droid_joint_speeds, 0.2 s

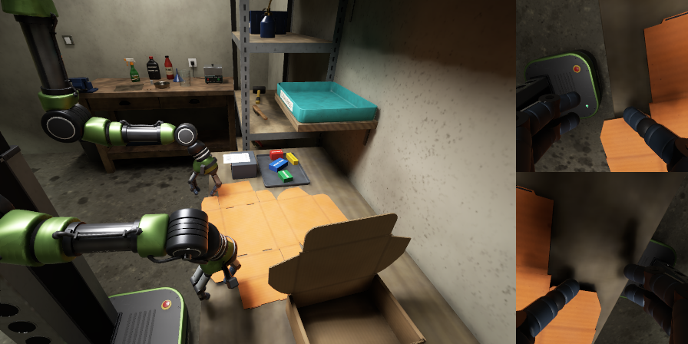R joints 2 -9 95 21 -59 147, 435 -200 30, -13 1 -99, -90 -43 12, 44, tips 0 -32 145, 12 30 147, -12 30 147. L joints 1 -14 99 16 -55 158, 406 198 30, -13 -3 -99, 95 -29 -12, 43, tips 0 30 146, 12 -30 147, -12 -30 147. Torso joints 816. Base. Camera 470 -558 599, 16 82 -55, 98 -18 1

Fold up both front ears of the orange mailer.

[-0.04, -0.02, 0.20, -0.02, -0.16, 0.12, 0.57, 0.000, 0.000, 0.000, 0.000, 0.000, 0.000, 0.000, 0.000, 0.000, -0.05, 0.00, 0.18, 0.00, -0.17, 0.07, 0.59, 0.000, 0.000, 0.000, 0.000, 0.000, 0.000, 0.000, 0.000, 0.000, 0.000, 0.000, 0.000, 0.00]
